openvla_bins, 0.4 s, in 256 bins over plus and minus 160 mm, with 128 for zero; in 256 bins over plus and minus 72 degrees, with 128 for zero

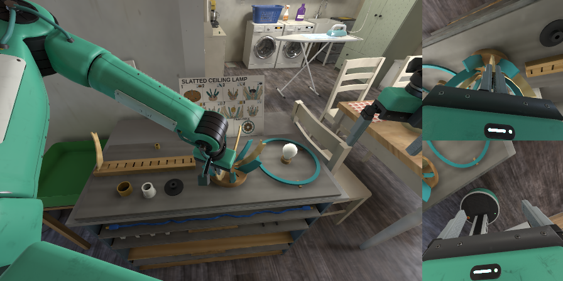R 379 9 385, 0 74 67, 97 16 -18, 110. L 20 96 562, 11 56 82, -91 -28 31, 5. Base. Head 14 42. Camera 604, 0 -74 -67

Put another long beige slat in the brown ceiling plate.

128 128 128 128 128 128 255 128 132 131 128 128 128 0 128 128 128 128 128
